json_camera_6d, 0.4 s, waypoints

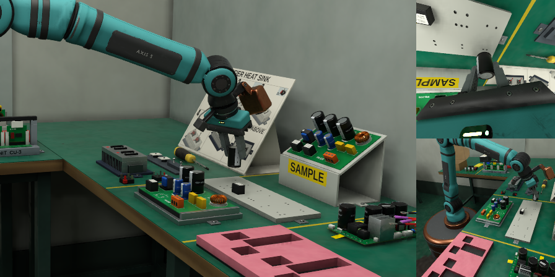R 69 35 1783, 21 83 52, -81 -15 57, 33. Camera 442, 4 -98 -18
{"arm": {"position": [0.069, 0.035, 1.783], "rotation": [-0.546, 0.540, -0.641, -0.811, -0.147, 0.566], "gripper": 0.033}}

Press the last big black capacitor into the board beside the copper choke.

{"arm": {"position": [0.042, 0.014, 1.689], "rotation": [-0.861, 0.449, -0.238, -0.350, -0.184, 0.919], "gripper": 0.000}}
